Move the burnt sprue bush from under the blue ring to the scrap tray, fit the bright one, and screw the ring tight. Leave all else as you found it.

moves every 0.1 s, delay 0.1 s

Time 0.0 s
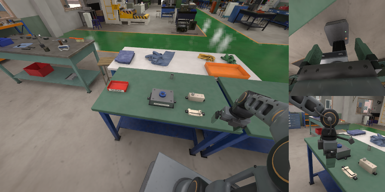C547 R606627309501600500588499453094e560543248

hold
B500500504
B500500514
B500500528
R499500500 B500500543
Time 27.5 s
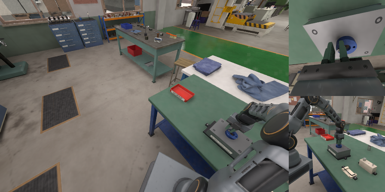C547 R635652314500600499558499418015e583556266

R491499487
R486499484
R485499485
R487500495499500500500
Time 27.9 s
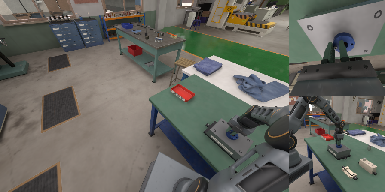C547 R632652310500600501557501418017e582554263

R490500506
R499500513
R509500514
R514500516
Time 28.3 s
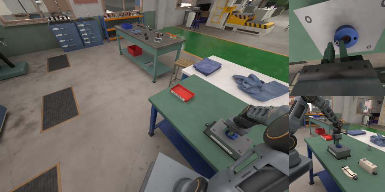C547 R629652311500600500557500418016e580553264

R515500515
R513500505
R510501494
R501501487
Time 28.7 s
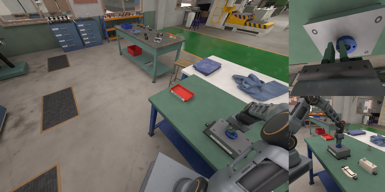C547 R634651314500600499557499418016e583556267

R491499486
R485499484
R485499485
R487499495
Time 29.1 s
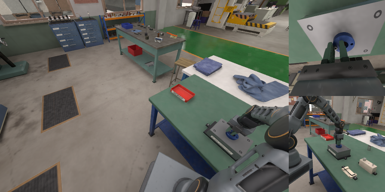C547 R632652310500600501557501418017e581553263

R490499507
R500500513
R509500513
R514501516
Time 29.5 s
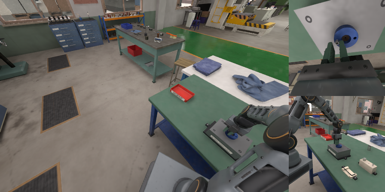C547 R629651311500600500557500418017e580553264

R515501514
R512501504
R509501493
R500500486
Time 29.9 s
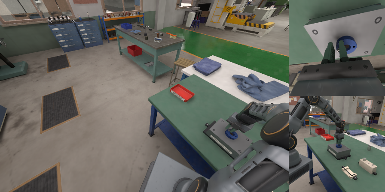C547 R634651314500600499557499418016e583556267

R491499486
R487499485
R487499487
R488499497
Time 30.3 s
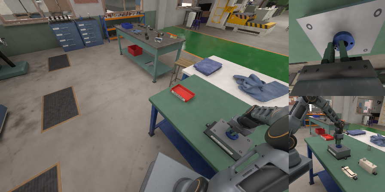C547 R633651310500600500557500418017e582553263

R491499507
R500500513
R509500513
R513500515
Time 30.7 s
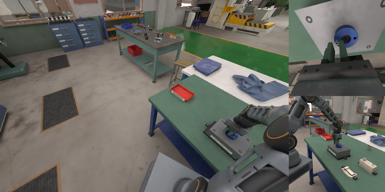C547 R628651310500600500557500418017e580553264

R513500513
R512500503
R509500493
R500500487
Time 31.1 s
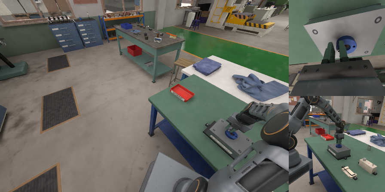C547 R635651314500600499557500418015e583556266

R491500488
R491500493
R495500500
R498500503
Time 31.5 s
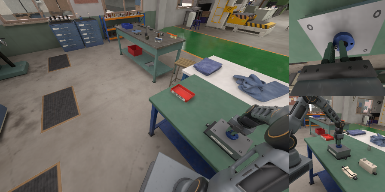C547 R633651310500600500557500418016e582554264

hold
hold
R499500500
R499500501500500500485
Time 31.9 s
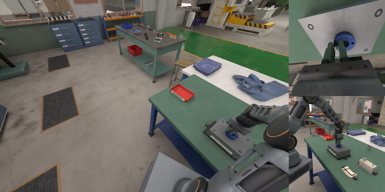C547 R632651311500600500557500418015e582554264

hold
hold
hold
hold
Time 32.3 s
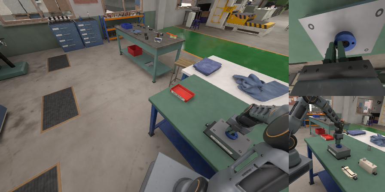C547 R632651311500600500557500418009e581554264

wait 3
R500498500
R500496500
hold
hold
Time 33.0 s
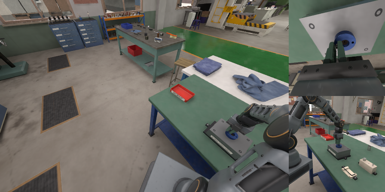C547 R632650311500600500557500418009e581554264

hold
R500495500
R500489499
R501482499
R502477498
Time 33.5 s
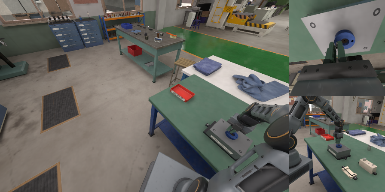C547 R632648311500600500557500418009e580553263

R509478492
R518484485
R528493476
R535500469
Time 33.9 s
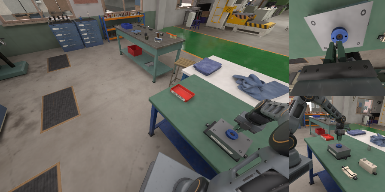C547 R636639308500600500557500418009e579551260

R540504465
R541505464
R540505464
R540504463
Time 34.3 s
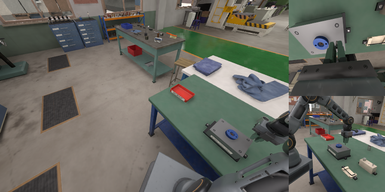C547 R652640294499600500557500418009e587554256

R540505464
R540505464
R541505464500500499500
R540505465
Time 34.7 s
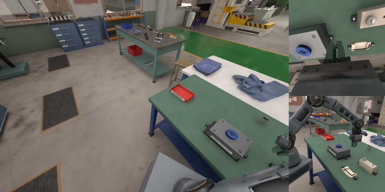C547 R669642278499600500557500418009e597559252

R537506467
R534507468
R527510472
R520513476
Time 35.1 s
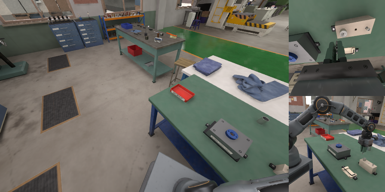C547 R685644264500600500557500418009e608568248

R516514479
R513514482
R509511487
R506507492
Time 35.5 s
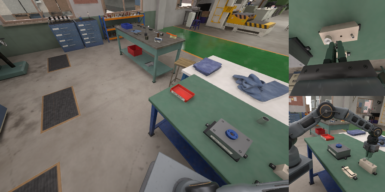C547 R693650255500600500557500418009e614574244

R503503496
hold
hold
hold
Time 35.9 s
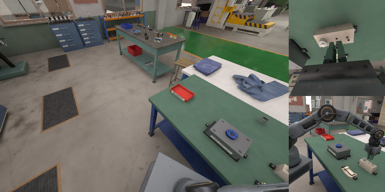C547 R694652252500600500557500418009e615576243

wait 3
R500501500
R499503500
R499505500
R500506500
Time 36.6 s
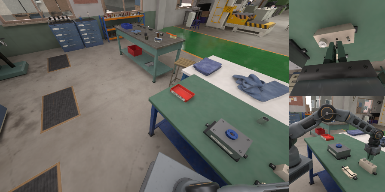C547 R694653252500600500557500418009e615576243

R500506500
R500506500
R499505500
R500505500
